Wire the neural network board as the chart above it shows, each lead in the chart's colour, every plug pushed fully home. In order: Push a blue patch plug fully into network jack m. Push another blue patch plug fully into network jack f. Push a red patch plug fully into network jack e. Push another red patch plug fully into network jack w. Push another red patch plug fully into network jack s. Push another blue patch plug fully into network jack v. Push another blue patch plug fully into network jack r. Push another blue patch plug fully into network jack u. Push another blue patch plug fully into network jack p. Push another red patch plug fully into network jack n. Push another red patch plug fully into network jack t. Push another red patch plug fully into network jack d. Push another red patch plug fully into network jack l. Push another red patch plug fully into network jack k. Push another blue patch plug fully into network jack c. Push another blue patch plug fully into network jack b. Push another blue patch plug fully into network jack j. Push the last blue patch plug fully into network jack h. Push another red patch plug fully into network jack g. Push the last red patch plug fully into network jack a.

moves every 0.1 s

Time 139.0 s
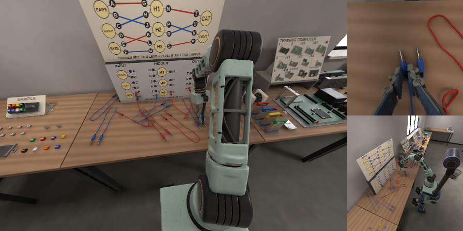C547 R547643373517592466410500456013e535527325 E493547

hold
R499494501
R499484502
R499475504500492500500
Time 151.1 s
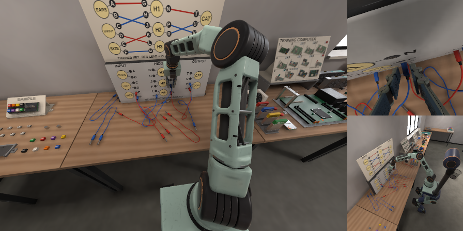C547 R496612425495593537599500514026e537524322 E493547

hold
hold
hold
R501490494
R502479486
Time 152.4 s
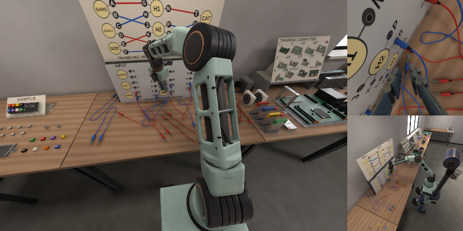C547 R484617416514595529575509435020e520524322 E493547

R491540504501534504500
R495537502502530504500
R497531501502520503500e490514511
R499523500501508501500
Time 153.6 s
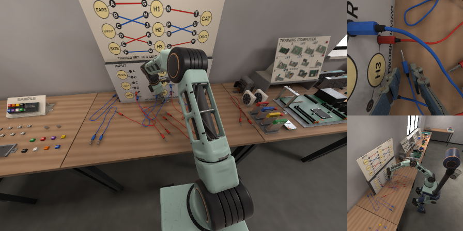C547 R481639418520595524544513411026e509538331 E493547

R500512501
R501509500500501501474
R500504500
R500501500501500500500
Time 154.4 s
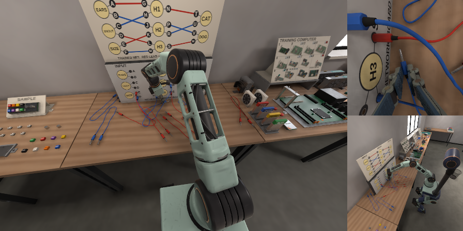C547 R481643418519595525544515411012e509539332 E493547

R499489499
R497478497
R495467495
R494459493499499500500
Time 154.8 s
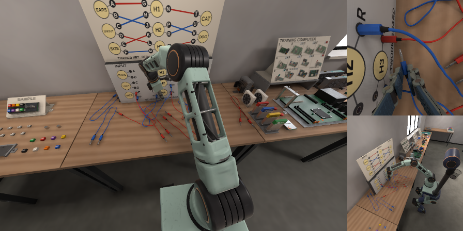C547 R480634417519595525544515411012e509535329 E493547

R494453491499493499500
R495452490498487499500e512481485
R499452489498482499500e518480484
R506453489497477499500
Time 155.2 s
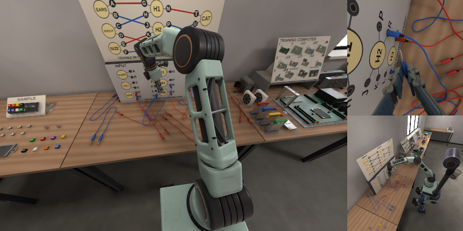C547 R478613412516595527559513420012e514526322 E493547

R516458488497476499500
R527465490498476498500
R537475491498476498500
R543482492498476498500
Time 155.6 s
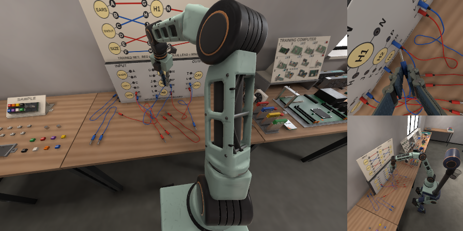C547 R492596407507596528587508452012e525516312 E493547

R548488493498475498500
R548492494498476497500
R549497498499476497500
R549500503499476497500
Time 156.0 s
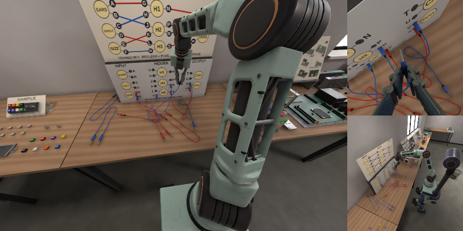C547 R510593405501596528598504482012e537511303 E493547

R547505510499476497500e527505504
R541510516500479497500e527511512
R533515520500485498500
R522515521500492499500
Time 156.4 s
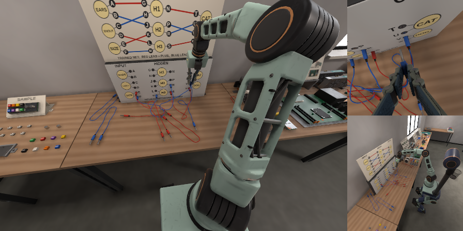C547 R529598412495596526599501514012e548515308 E493547

R514514519
R509511514501500499500
R505505507
R501501502
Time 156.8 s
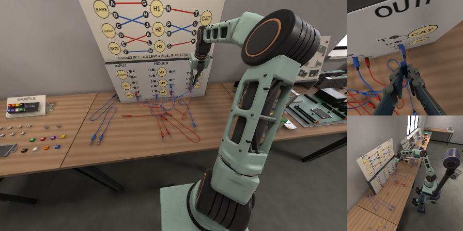C547 R533602417496596526599500515012e550520313 E493547

hold
hold
R500500500
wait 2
R500500505500499500500
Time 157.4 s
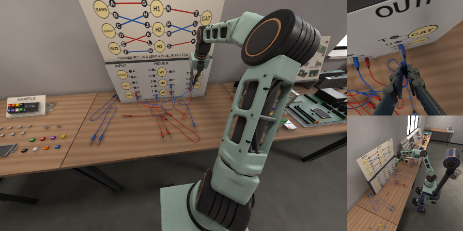C547 R533602417496596526599500514012e550520313 E493547

R499501510
R499501511500499500500
R499500509
R499499509
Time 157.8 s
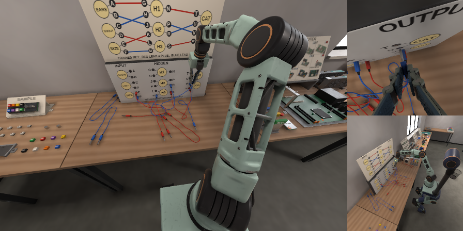C547 R532602422496596526599500516012e550523317 E493547

R499500510
R499500510501500500500
R499500510502500500500
R498500512503500500500
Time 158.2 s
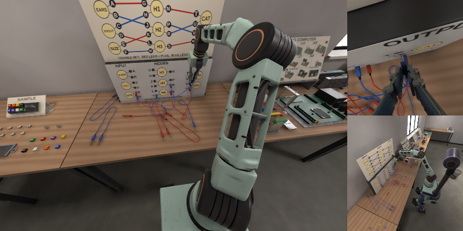C547 R532602426496596527599500516012e549525321 E493547

R498500513
R498499514
R498499516503500501500
R498500514
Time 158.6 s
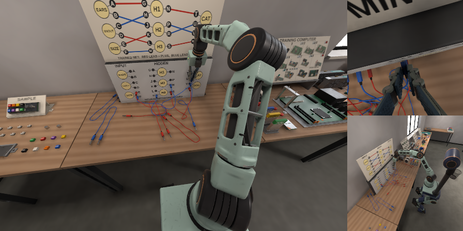C547 R531602429496596527599500516012e549528324 E493547

R498500511
R499500508502500500500
R499500504501500500513
R500500503
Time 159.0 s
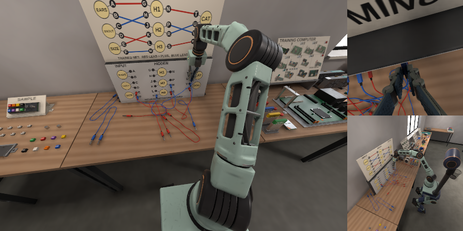C547 R531602430496596526599500516014e548529325 E493547

R500500501
hold
R500499499500500500500
hold
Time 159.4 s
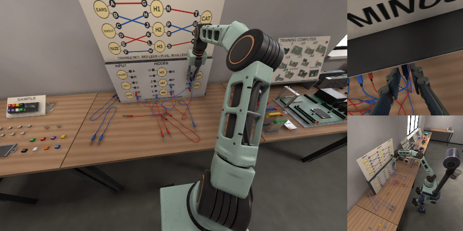C547 R531602430496596527599500516026e548529324 E493547

hold
hold
hold
R501492491
R502483481500499500500
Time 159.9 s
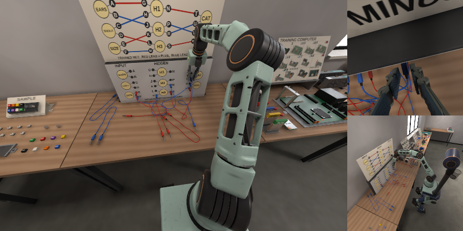C547 R531601428496596526599500516026e548527323 E493547

R504482469501492500500
R505489463501483500500
R506496464500473501500e521485471
R503501470500465501500e526496481
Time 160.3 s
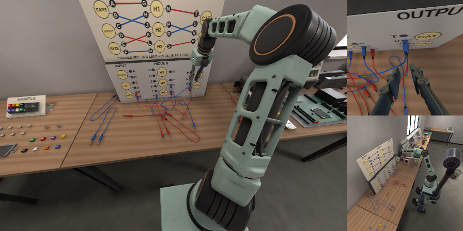C547 R533595414489596526592500540026e554518309 E493547

R502507475501462501500e526503488
R501509475501460501500e526507493
R501510476500460501500e526510498
R501512477500460501500e525513502
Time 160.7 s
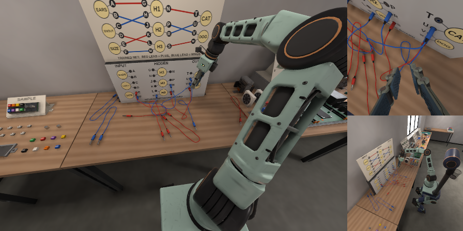C547 R534599403475595517554499584026e565520305 E493547

R500514477500461502500e523516505
R500515477500461502500e521518507
R500515478500461501500e518519510
R500515478500461501500
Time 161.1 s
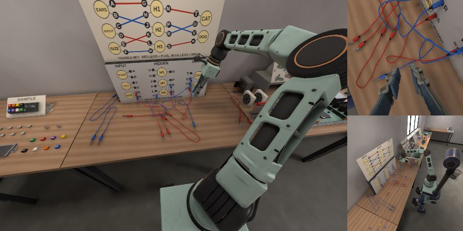C547 R534604394468595502504500600026e574527308 E493547

R500516479500462502500
R500517480499461502500
R500518480499461501500
R499518480499460501500
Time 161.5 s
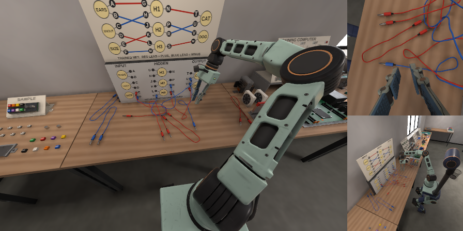C547 R534613383472594480441500581026e578535313 E493547

R500518480499461501500
R500520482499461500500
R501520483499462500500e499514514
R501521484499462500500e499514513
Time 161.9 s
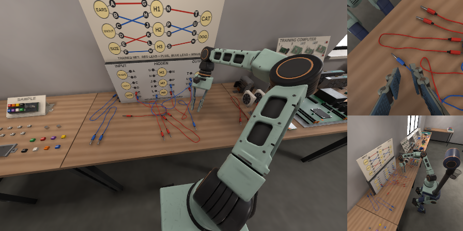C547 R534621375488593466406500533026e579542320 E493547

R501523485499463500500e497513512
R500525487499466500500
R500525491499477500500
R500522495500489500500
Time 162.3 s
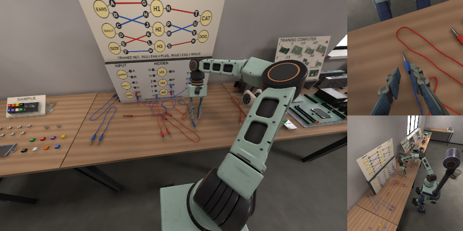C547 R534630370504593463401500488026e578546324 E493547

R500513498500496500500
hold
hold
hold
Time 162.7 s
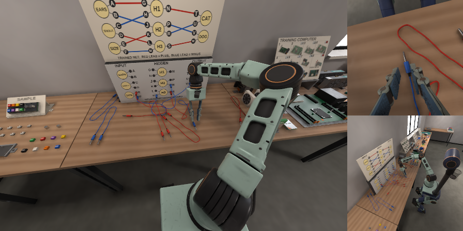C547 R534635369507592463402500481026e578548325 E493547

R498506500
R496512499
R497515499
R498515500
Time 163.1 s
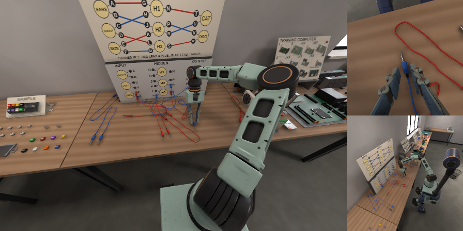C547 R533640369507592463402500482026e577549326 E493547

R499512500
R500508500500499500474
R500503500
hold
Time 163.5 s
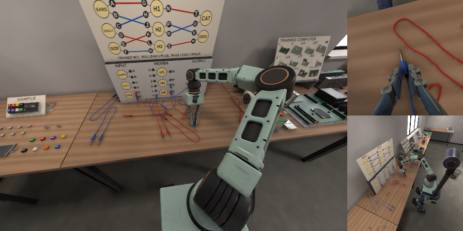C547 R533643369507592463402500481014e577551327 E493547

hold
hold
hold
R500498500
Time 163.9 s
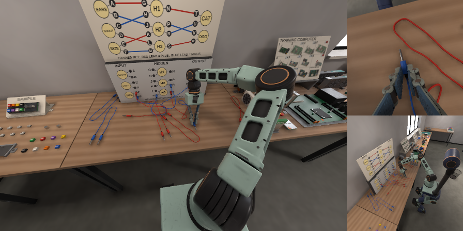C547 R533643369507592463402500481012e577551327 E493547

R499489501
R498477502500503500500
R496470504500515500500e500489493
R494469507500527500500e502489491
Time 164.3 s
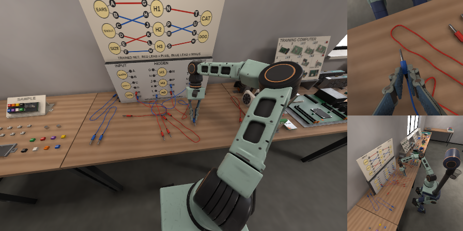C547 R531633370501593463400500496012e577547325 E493547

R492472509499535500500e502488490
R490476510499539500500e503488489
R489480512499539500500
R488482512500539501500
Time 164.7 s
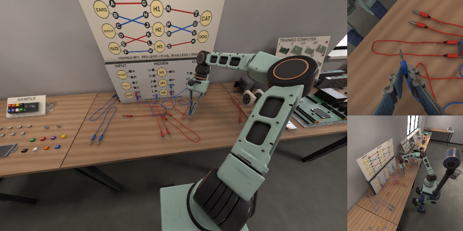C547 R527623375480592467415500552012e578542320 E493547

R487483513500540501500
R486483514500540500500
R485484515500539500500
R485485514500540500500
